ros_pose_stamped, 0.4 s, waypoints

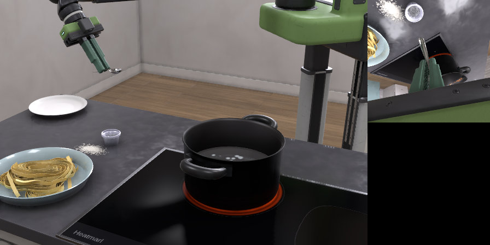R 793 248 228, -36 53 -77, -88 -46 10, 6. Camera 982 1586 624, -28 -88 -39, -95 31 0
pose: {position: {x: 0.7935, y: 0.2478, z: 0.2284}, orientation: {x: -0.796, y: 0.501, z: 0.313, w: 0.134}}
gripper: {position: 0.0057}

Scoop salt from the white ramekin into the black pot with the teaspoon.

pose: {position: {x: 0.7482, y: 0.3513, z: 0.2250}, orientation: {x: -0.848, y: 0.413, z: 0.319, w: 0.097}}
gripper: {position: 0.0000}
